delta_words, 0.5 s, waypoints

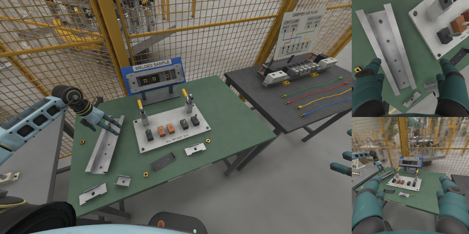R 368 255 136, -61 21 76, 78 3 62, 112, tips 19 -66 131, 19 66 131, -19 66 131, -19 -66 131. L -326 536 371, 20 98 6, 94 -18 -28, 112, tips 19 66 131, 19 -66 131, -19 -66 131, -19 66 131. Base. Camera 1506, 0 77 63, 100 0 0

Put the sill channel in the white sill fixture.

R right 0 L left 43 down 77 away 5 tipnear 5 ccw 16 tipleft 11t500500500i500500500m500500500r500500500 B500500500
